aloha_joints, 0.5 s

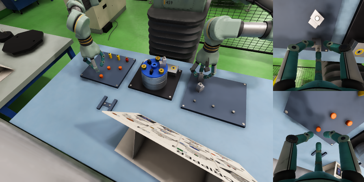R joints 83 48 -81 93 -132 115 87, 530 -298 83, 0 0 -100, -16 99 0, 33, tips 0 -24 147, 21 12 147, -21 13 147. L joints 80 51 -88 130 -134 109 -10, 375 212 46, 0 0 -100, 58 -82 0, 31, tips 0 24 147, 20 -12 146, -20 -12 146. Torso joints 371. Base. Camera 937 171 590, -52 -32 -79, -41 91 -10
[1.395, 0.884, -1.533, 2.276, -2.336, 1.907, -0.181, 0.22, 0.000, 0.024, 0.147, 0.020, -0.012, 0.146, -0.020, -0.012, 0.146, 1.452, 0.842, -1.420, 1.620, -2.312, 2.000, 1.514, 0.23, 0.000, -0.024, 0.147, 0.021, 0.012, 0.147, -0.021, 0.013, 0.147, 0.371, 0.000, 0.000, 0.000]

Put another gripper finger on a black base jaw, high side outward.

[1.395, 0.884, -1.533, 2.277, -2.336, 1.907, -0.181, 0.11, 0.000, 0.015, 0.147, 0.014, -0.007, 0.147, -0.013, -0.008, 0.146, 1.452, 0.842, -1.420, 1.620, -2.312, 2.000, 1.514, 0.23, 0.000, -0.024, 0.147, 0.021, 0.012, 0.147, -0.020, 0.012, 0.147, 0.371, 0.000, 0.000, 0.000]
